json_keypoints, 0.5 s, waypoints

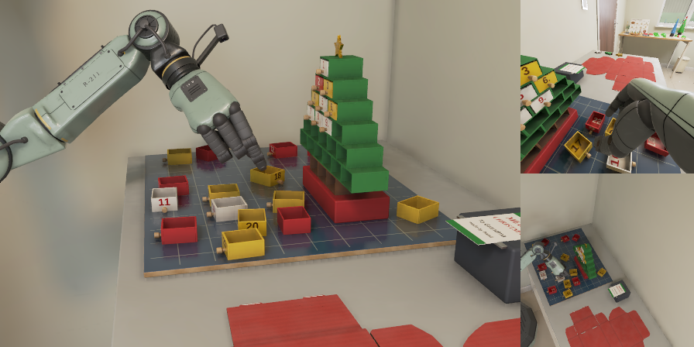R 562 -113 119, 54 0 -84, 0 -100 0, 28, tips 19 23 148, 20 89 150, 8 52 89, -13 48 80. Base. Camera 380 -938 363, 22 93 -31, 97 -23 -1
{"arm": {"points": [497.0, -112.5, 220.5, 561.9, -88.9, 119.4, 561.7, -137.3, 119.5], "thumb": [19.5, 23.2, 148.4], "index": [19.6, 89.3, 150.0], "middle": [7.5, 52.1, 89.2], "ring": [-13.4, 48.4, 79.8]}, "base": [0.0, 0.0, 0.000]}

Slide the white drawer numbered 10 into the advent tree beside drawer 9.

{"arm": {"points": [439.4, -97.8, 173.0, 498.7, -71.6, 69.1, 500.2, -120.8, 69.2], "thumb": [19.6, 23.6, 148.4], "index": [19.4, 89.1, 150.0], "middle": [7.4, 52.2, 89.4], "ring": [-13.4, 48.4, 79.9]}}
